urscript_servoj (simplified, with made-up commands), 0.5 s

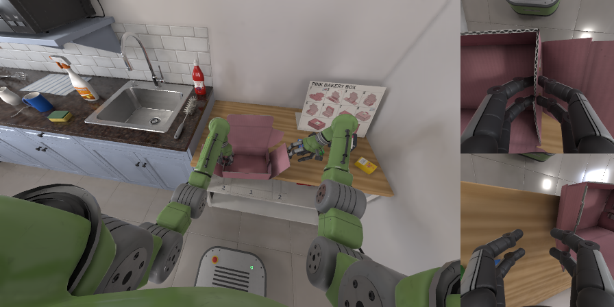R joints 15 23 50 28 71 -129 -61, 621 -233 907, 6 41 -91, -15 90 40, 44, tips 19 -30 147, 18 29 147, -18 29 147, -18 -30 147. L joints -7 10 41 56 54 -134 -29, 565 122 843, 1 -7 -100, -6 100 -7, 0, tips 18 6 145, 18 -8 142, -18 -9 144, -18 5 142. Torso joints 698. Base. Camera 105 12 1537, 60 10 -80, 17 -99 0
right: servoj([0.2571, 0.4048, 0.8711, 0.4836, 1.2420, -2.2473, -1.0668])
right: rq_move(167)
right: set_thumb([0.019, -0.030, 0.147])
right: set_index([0.018, 0.029, 0.147])
right: set_middle([-0.018, 0.029, 0.147])
right: set_ring([-0.018, -0.030, 0.147])
left: servoj([-0.1201, 0.1789, 0.7083, 0.9774, 0.9394, -2.3419, -0.5022])
left: rq_move(255)
left: set_thumb([0.018, 0.006, 0.145])
left: set_index([0.018, -0.008, 0.142])
left: set_middle([-0.018, -0.009, 0.144])
left: set_ring([-0.018, 0.005, 0.142])
set_torso([0.698])
set_base([0.000, 0.000, 0.0000])

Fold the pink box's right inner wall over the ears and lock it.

right: servoj([0.2030, 0.3589, 0.8591, 0.4630, 1.3581, -2.1742, -1.0728])
right: rq_move(166)
right: set_index([0.018, 0.030, 0.147])
right: set_middle([-0.018, 0.033, 0.147])
left: servoj([-0.1194, 0.1816, 0.6989, 0.9749, 0.9336, -2.3335, -0.5092])
left: set_thumb([0.018, -0.011, 0.136])
left: set_index([0.018, 0.005, 0.137])
left: set_middle([-0.018, 0.006, 0.137])
left: set_ring([-0.018, -0.011, 0.133])
set_base([0.000, 0.000, 0.0001])
